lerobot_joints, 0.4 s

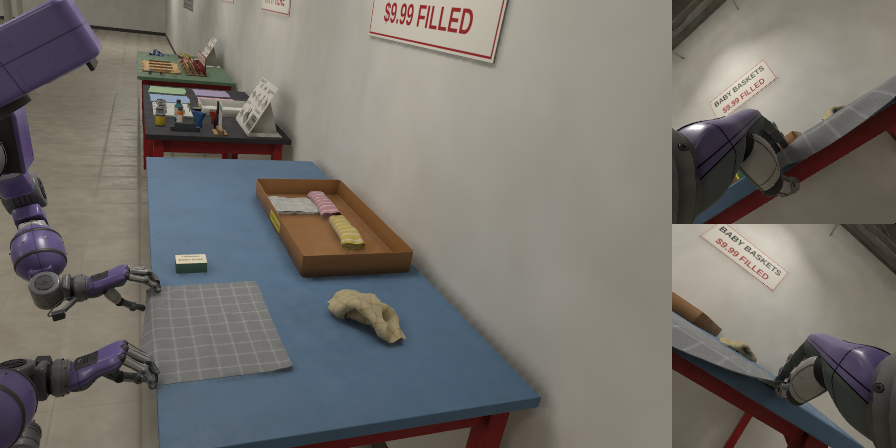R joints 45 53 -90 124 -76 -85 108, 386 -144 13, 82 0 -57, 57 0 82, 0, tips 16 41 123, 22 53 125, 4 49 124, -13 47 122. L joints 33 57 -76 118 -82 -77 118, 386 190 -14, 82 0 -57, -57 0 -82, 47, tips 15 -17 124, 21 -78 126, 4 -78 125, -13 -77 122. Torso joints 396. Base. Camera 373 -1010 694, 34 86 -37, 94 -32 12
{"right_j1.pos": 45.4, "right_j2.pos": 52.7, "right_j3.pos": -89.9, "right_j4.pos": 123.9, "right_j5.pos": -76.4, "right_j6.pos": -85.2, "right_j7.pos": 108.0, "right_grip.pos": 0, "right_thumb_x.pos": 15.6, "right_thumb_y.pos": 41.2, "right_thumb_z.pos": 123.4, "right_index_x.pos": 21.6, "right_index_y.pos": 53.3, "right_index_z.pos": 125.1, "right_middle_x.pos": 3.6, "right_middle_y.pos": 49.1, "right_middle_z.pos": 124.2, "right_ring_x.pos": -12.7, "right_ring_y.pos": 46.6, "right_ring_z.pos": 121.8, "left_j1.pos": 32.9, "left_j2.pos": 57.0, "left_j3.pos": -76.4, "left_j4.pos": 118.2, "left_j5.pos": -81.8, "left_j6.pos": -77.3, "left_j7.pos": 117.7, "left_grip.pos": 49, "left_thumb_x.pos": 14.8, "left_thumb_y.pos": -16.6, "left_thumb_z.pos": 124.3, "left_index_x.pos": 21.1, "left_index_y.pos": -78.2, "left_index_z.pos": 125.5, "left_middle_x.pos": 4.0, "left_middle_y.pos": -78.4, "left_middle_z.pos": 125.4, "left_ring_x.pos": -12.5, "left_ring_y.pos": -77.4, "left_ring_z.pos": 121.7, "t1.pos": 396.0, "forward.pos": 0.0, "left.pos": 0.0, "turn_left.pos": 0.0}

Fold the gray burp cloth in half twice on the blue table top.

{"right_j1.pos": 45.4, "right_j2.pos": 52.7, "right_j3.pos": -89.9, "right_j4.pos": 123.9, "right_j5.pos": -76.4, "right_j6.pos": -85.1, "right_j7.pos": 108.0, "right_grip.pos": 0, "right_thumb_x.pos": 17.2, "right_thumb_y.pos": 56.0, "right_thumb_z.pos": 117.2, "right_index_x.pos": 20.0, "right_index_y.pos": 44.6, "right_index_z.pos": 121.1, "right_middle_x.pos": 4.1, "right_middle_y.pos": 46.1, "right_middle_z.pos": 122.7, "right_ring_x.pos": -12.7, "right_ring_y.pos": 47.4, "right_ring_z.pos": 121.2, "left_j1.pos": 33.6, "left_j2.pos": 56.8, "left_j3.pos": -75.8, "left_j4.pos": 117.6, "left_j5.pos": -80.9, "left_j6.pos": -76.4, "left_j7.pos": 117.7, "left_grip.pos": 46, "left_thumb_x.pos": 14.9, "left_thumb_y.pos": -17.1, "left_thumb_z.pos": 124.3, "left_index_x.pos": 21.1, "left_index_y.pos": -76.3, "left_index_z.pos": 125.5, "left_middle_x.pos": 4.0, "left_middle_y.pos": -75.4, "left_middle_z.pos": 125.4, "left_ring_x.pos": -12.5, "left_ring_y.pos": -77.6, "left_ring_z.pos": 121.7, "t1.pos": 395.9, "forward.pos": 0.0, "left.pos": 0.0, "turn_left.pos": 0.0}
